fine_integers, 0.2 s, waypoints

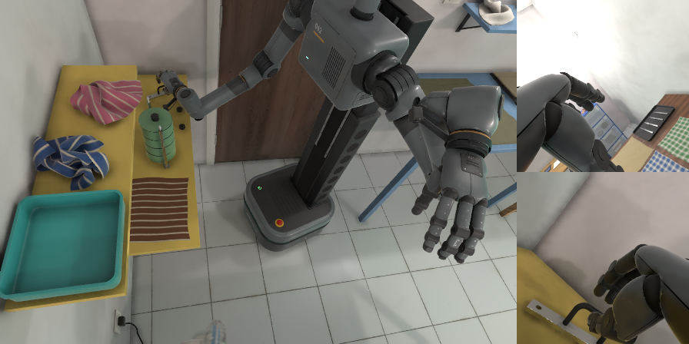R 531 -464 59, 10 -63 -77, 11 -76 64, 21, tips 17 30 123, 25 67 124, 6 68 124, -15 69 121. L 357 579 579, 36 35 -86, -61 -61 -50, 96, tips 17 13 122, 29 -106 123, 6 -107 125, -18 -107 121. Base. Camera 768 619 1026, -36 -45 -82, -88 45 14
53107,-46445,5888,24380,1800,780,2094,1736,3001,12262,2535,6699,12425,560,6790,12397,-1452,6863,12104,35712,57857,57933,-24412,10142,-2779,9600,1689,1272,12193,2906,-10604,12347,560,-10696,12458,-1799,-10700,12100,0,0,0

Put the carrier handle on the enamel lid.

53165,-47115,5047,24388,1800,784,1876,1702,2992,12274,2560,6584,12435,560,6704,12454,-1498,6879,12108,35724,57868,57924,-24413,10142,-2778,9600,1689,1272,12193,2906,-10604,12347,560,-10696,12458,-1799,-10700,12100,17,-1,0
